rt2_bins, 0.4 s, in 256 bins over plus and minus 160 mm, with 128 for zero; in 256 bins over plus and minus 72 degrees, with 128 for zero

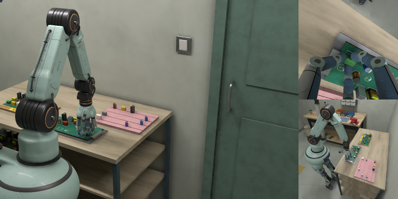R 352 66 40, -1 1 -100, 1 100 1, 12, tips 0 -13 146, 12 7 146, -12 7 146. Base. Camera -924 -955 918, 81 43 -40, 47 -88 1

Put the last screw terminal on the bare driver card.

0 128 128 132 128 128 128 255 128 128 128 128 128 128 128 128 128 128 128 128
